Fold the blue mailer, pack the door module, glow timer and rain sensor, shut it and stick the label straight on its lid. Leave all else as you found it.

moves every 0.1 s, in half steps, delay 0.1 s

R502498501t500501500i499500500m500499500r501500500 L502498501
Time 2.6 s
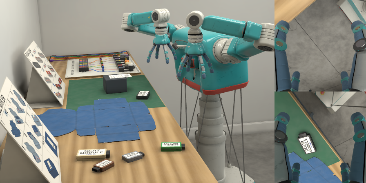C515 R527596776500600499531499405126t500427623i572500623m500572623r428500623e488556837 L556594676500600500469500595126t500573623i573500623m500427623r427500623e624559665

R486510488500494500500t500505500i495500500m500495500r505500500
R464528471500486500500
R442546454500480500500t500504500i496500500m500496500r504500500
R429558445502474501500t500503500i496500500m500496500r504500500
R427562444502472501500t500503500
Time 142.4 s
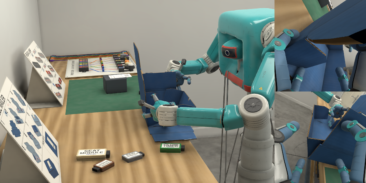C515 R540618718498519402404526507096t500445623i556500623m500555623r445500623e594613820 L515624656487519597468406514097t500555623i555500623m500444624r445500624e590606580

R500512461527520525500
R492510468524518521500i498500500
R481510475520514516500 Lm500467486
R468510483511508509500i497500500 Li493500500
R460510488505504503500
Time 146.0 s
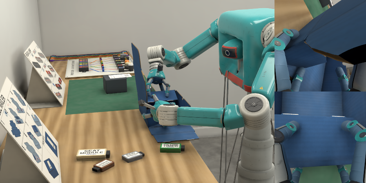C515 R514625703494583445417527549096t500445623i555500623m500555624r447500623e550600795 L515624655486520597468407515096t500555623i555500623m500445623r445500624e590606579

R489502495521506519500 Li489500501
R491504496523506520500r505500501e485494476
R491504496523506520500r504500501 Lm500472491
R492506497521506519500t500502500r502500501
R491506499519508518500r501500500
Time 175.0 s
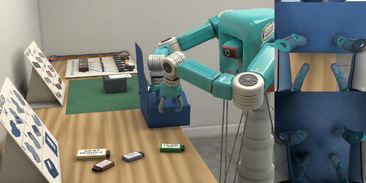C515 R517636685501600501552500415059t500463623i537500623m500536623r464500623e535581754 L525617645492588547564468570067t500541623i540500623m500460623r461500623e582586570

L491518503459496514500
L488524504463496519500
Rr486500503 L483528503470496523500t500495499
Rm500503501 L485530504476496525500
Rt500499500 L483532503478496526500t500494499
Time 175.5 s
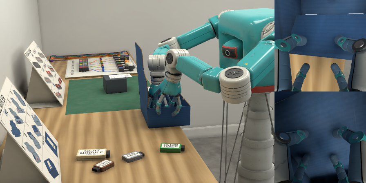C515 R517636685500600501552500415059t500464623i537500623m500536623r464500623e535581754 L522622646476596517563502577068t500541623i540500623m500460623r461500623e573582576

L479530506479496527500t500495500
Rr485500503 L477528509481494528500
Rr485500502 L480524508482494527500
L484518506486496522500
Rr484500502 L488510504491498513500
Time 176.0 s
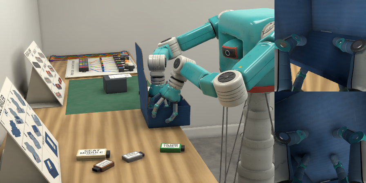C515 R517636685500600501552500415059t500463623i537500623m500536623r464500623e535581754 L517628648453588500555530578064t500538623i540500623m500460623r461500623e570586581

L496506499t500499500
hold
Lt500500501
Rr483500503
Li496500500m500504500r504500500
Lt500500499i495500500m500505500
Rm500504500 L498500499501500498500t500500499i495500500m500505500r505500500
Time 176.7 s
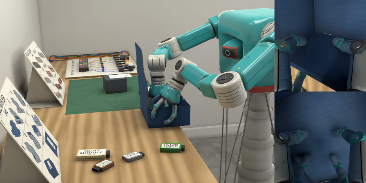C515 R517636685501600501552500415059t500463623i537500623m500536623r464500623e535581754 L516629648449586498554534577062t500538624i539500623m500462623r462500623e570587582

Rr482500502 L499500497502500497500i495500500m500505500r504500500
Rm500504501 L499500497504502498500i495500500m500505500r504500500
L499500497504502498500i495500500m500505500r504500500
Li495500500m500505500r504500500
Rr481500502 L499498497i495500500m500505500r504500500
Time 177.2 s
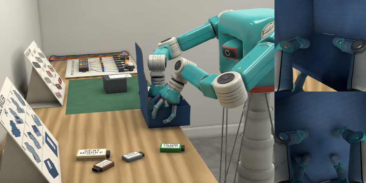C515 R517636685500600501552501415061t500463623i537500623m500537623r464500623e535581754 L516629648451587500555530578056t500538623i532500623m500469623r468500623e570587581

L501500496i495500500m500505500r504500500
L499500494t500500501i495500500m500505500r504500500
Rm500502501 L499500494497500501500i495500500m500505500r504500500
L499500494496500502500i499500500m500505500r504500500
Rr480500502 L499500494496498502500m500505500r504500501
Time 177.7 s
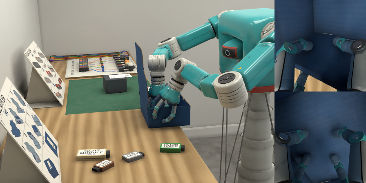C515 R517636685500600501552500415061t500463623i537500623m500537623r464500623e535581754 L516629648451587500555531578050t500539624i527500623m500475623r473500623e571587581

L497500493t500500499i500500499m500505500r504500500
L497500493499500502500m500505500r504500500
L497500493499500502500m500505500r505500500
Rt500498500r479500502 L497500493m500505500r505500500
L497500493i499500500m500505500r505500500
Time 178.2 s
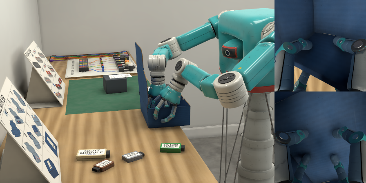C515 R517636685500600501552500415061t500463623i537500623m500537623r464500623e535581754 L516629647450586498554533578044t500539623i528500623m500482623r478500623e571587581

Rm500501501 L498500492m500505500r505500500
L497500491t500500501i499500500m500505500r505500500
L497500491i499500500m500505500r505500500
Rt500504499i494500499m500494499r503500501 Lm500501500r505500500
Rt500512498i484500496m500483496r522500497 Lr505500500
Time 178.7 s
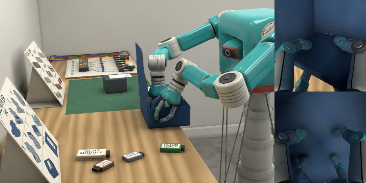C515 R517635684500600500552500415063t500462623i537500623m500538623r456500623e535581754 L516629646449586498553533578040t500540624i529500623m500487624r485500623e571587580

Rt500520494i472500490m500471490r538500490 Lt500494498i491500497m500510495r507500496
Rt500522492i470500487m500468486r543500485 Lt500481494i474500488m500526483r522500485
Rt500491502i513500503m500512503r504500501 Lt500470488i461500476m500537469r533500471
Rt500482506r485500506 Lt500468486i458500471m500538464r535500467
Rt500475508r477500508 Lt500470487r535500468
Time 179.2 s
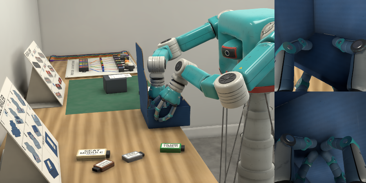C515 R516637685501600501552501415022t500481617i517500617m500516617r482500617e535581754 L516629645449586498553533578031t500535622i528500623m500490623r490500622e572587580

Rt500477506i518500504m500520505r481500505 Lt500473488i458500471
Rt500479504i513500503m500517503r482500504 L502500504t500483493m500535465
Rt500480504i511500503m500516503r482500504 Lt500492497i466499474m500532467r529500472
Rt500482502m500515502r483500503 Li466499474
Rt500484502i507500501m500512502r483500503 Li466499475m501533467
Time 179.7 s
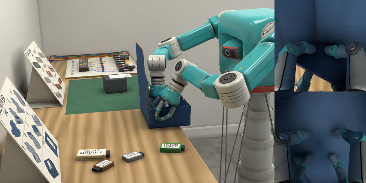C515 R517636684501600502553501415057t500464623i537500623m500535622r468500622e535580753 L515629645449586497553534578011t500520618i520500620m500495621r494500619e571587580

Rr484500502 Lt500492497i466498475m500532468
Rt500491501i505500500r484500502 Li466498474
Rt500493501r484500502 Li466498474m501532467
Rt500495501i501500500r485500502 Li466498474m501533466
Rt500496501i498500500m500507502 Li466497474m501533466
Rt500497501i495500500 Li466497474m501533465
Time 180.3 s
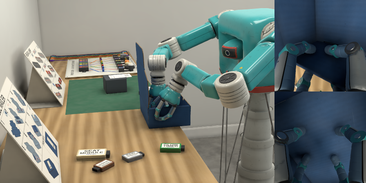C515 R517635684501600502553501415068t500457624i542500624m500539623r463500622e535580753 L515629645449586497553534578012t500520618i520500620m500495621r494500619e571586580

Rt500498500m500506501 Li466497474m502533465
Rt500499500i496500499r486500502 Lt501493497i465497474m502533465
Rt500501500m500505501 Lt501493497i465496474m502533464
Ri498500499 L504506505t501499500i474495485m502529472r524500480
Rt500502500i499500500m500504501 L504514505t501504502i480495489m503525478r519500486
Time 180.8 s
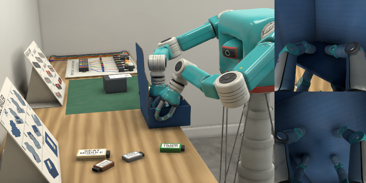C515 R517635684501600501553501415068t500458624i537500623m500539623r462500623e535581754 L515629645449586497553534578012t500520619i520500620m500495621r494500619e571587580

Rt500504500 L504522505t500501500i483500492m500519486r516500489
Rt500505500m500503501 L502528504t500502500i486500494m500516489r513500492
Rt500506500r487500503 L504526505t500502500i488500495m500514491r511500493
Rt500507500m500502502 Lt500504501i490500496m500513492r509500494
Rt500508500 L501516506t500504502i491500497m500512493r508500496
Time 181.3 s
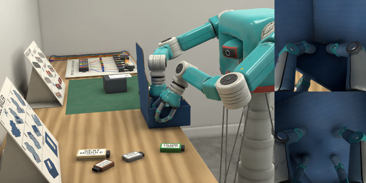C515 R517635684501600501553501415067t500459624i537500623m500539623r462500623e535581754 L515631645448585497553535578016t500523619i520500620m500494621r494500619e572587580

Rm500501501 L501518506t500504501i492500497m500511493r507500496
Rt500505499r488500502 L502518504i493500497m500510494
R497500501500500500500m500500501 L496498499500500500500r507500496
hold
Rt500499500m500499500
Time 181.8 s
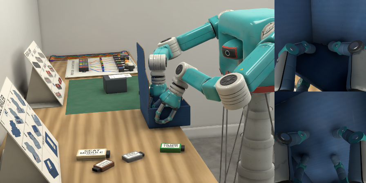C515 R517635684500600500553500415060t500466623i537500623m500539624r457500625e535581755 L515632644449586497553535577020t500528621i520500620m500494621r493500620e572588580

Rt500497500m500498499r495500501
R503502499m500498499r497500501
Rm500498499r501500500 L501496503i493500498r507500496
Rr504500500 Li494500498m500509494r506500496
Rr506500499 Lt500501501
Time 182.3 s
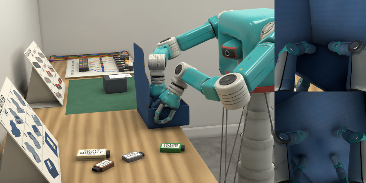C515 R516635684500600500552500415060t500464623i537500623m500537624r454500625e535580754 L515632644449586497553535577021t500528620i520500621m500494621r493500620e572588580

Rr507500499 Lr505500497
Rr507500499 Lm500508495
Rr507500499
Rr508500500
Rr508500500 Lr505500497
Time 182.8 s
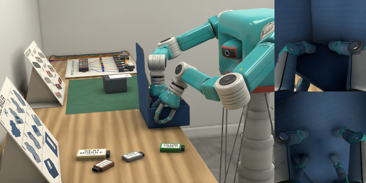C515 R516635684500600500553500415060t500463623i537500623m500537623r459500623e535580754 L515632645449586497553534577022t500529621i520500621m500494621r493500620e572588580

hold
Rr506500499
Rr505500499 Lm500507495r505500497
Li494500498r504500497
Rr502500500
Rr499500500
